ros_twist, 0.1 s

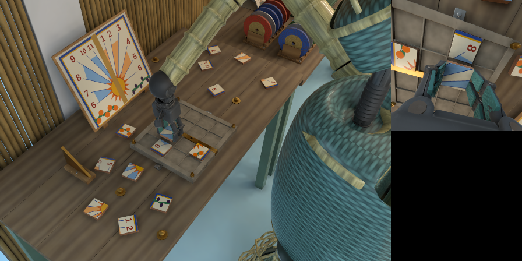R 612 83 67, 2 -9 -100, 98 19 0, 56. Base. Camera -109 682 1095, 47 -48 -74, -71 -71 0

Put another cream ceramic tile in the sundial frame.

twist: {linear: {x: 0.002, y: 0.002, z: -0.047}, angular: {x: 0.00, y: 0.00, z: 0.00}}
gripper: {position: 0.053}
cmd_vel: {linear: {x: 0.000, y: 0.000}, angular: {z: 0.00}}
